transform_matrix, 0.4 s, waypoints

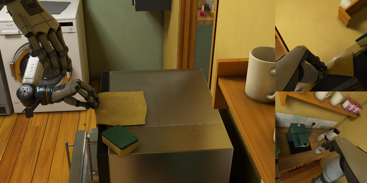R 436 43 327, 0 0 -100, 100 0 0, 96, tips 15 -12 123, 21 106 124, 4 106 125, -13 107 122, -28 104 102. L 273 291 16, 63 53 -56, -42 -37 -83, 0, tips 14 -38 125, 22 -53 126, 4 -53 127, -13 -47 122, -27 -48 109. Camera 1088 -380 700, -58 63 -52, 74 67 -2
right matrix: 0.001 1.000 -0.001 0.436 1.000 -0.001 0.000 0.043 0.000 -0.001 -1.000 0.327; gripper: 0.096; thumb: 0.015 -0.012 0.123; index: 0.021 0.106 0.124; middle: 0.004 0.106 0.125; ring: -0.013 0.107 0.122; little: -0.028 0.104 0.102
left matrix: 0.649 -0.420 0.635 0.273 -0.761 -0.369 0.534 0.291 0.010 -0.829 -0.559 0.016; gripper: 0.000; thumb: 0.014 -0.038 0.125; index: 0.022 -0.053 0.126; middle: 0.004 -0.053 0.127; ring: -0.013 -0.047 0.122; little: -0.027 -0.048 0.109

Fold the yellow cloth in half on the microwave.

right matrix: 0.002 1.000 0.000 0.436 1.000 -0.002 0.000 0.043 0.000 0.000 -1.000 0.327
left matrix: 0.688 -0.437 0.580 0.287 -0.726 -0.421 0.543 0.306 0.007 -0.795 -0.607 0.016; thumb: 0.016 -0.051 0.122; index: 0.021 -0.044 0.123; middle: 0.005 -0.048 0.124; ring: -0.013 -0.048 0.122; little: -0.028 -0.049 0.109
